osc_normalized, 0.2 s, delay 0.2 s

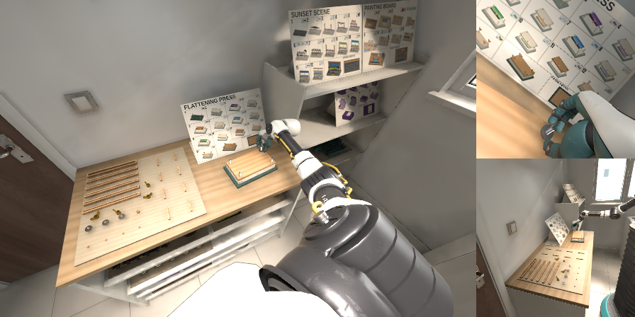R 499 -592 67, 6 7 -100, 98 -17 5, 21, tips 15 28 124, 23 66 126, 6 61 124, -10 42 57, -22 42 51. Base. Head -40 46. Camera 55 -58 707, 53 -44 -73, -64 -77 0

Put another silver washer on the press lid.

[0.001, -0.004, 0.011, 0.000, 0.000, 0.000, 0.35, 0.000, 0.000, 0.000, 0.000, 0.000, 0.000, 0.000, 0.009, 0.002, 0.001, -0.002, -0.007, -0.001, -0.003, 0.015, 0.000, 0.000, 0.000, 0.000, 0.000]
